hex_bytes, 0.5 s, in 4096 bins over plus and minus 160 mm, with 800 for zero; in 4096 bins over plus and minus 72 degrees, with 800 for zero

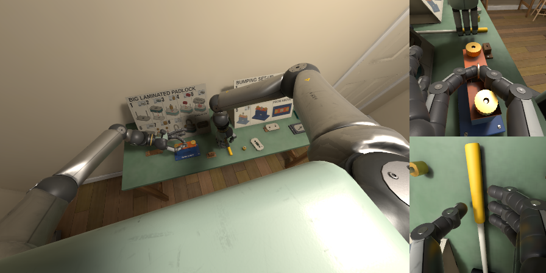R 133 718 397, 26 97 -1, -94 25 -21, 28, tips 0 -24 145, 23 22 147, 0 22 146, -23 23 146. L -114 647 346, 93 36 4, 4 3 -100, 0, tips 0 8 144, 23 -78 145, 0 -5 145, -23 -77 145. Base. Head -16 58. Camera 1600, 0 85 52, 100 0 0

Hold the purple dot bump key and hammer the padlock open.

8037DC8336DF7787D6C818008008008008008008007F48008007F4805803801805800800800FEC800800800800800800800800800800800800800800800800800
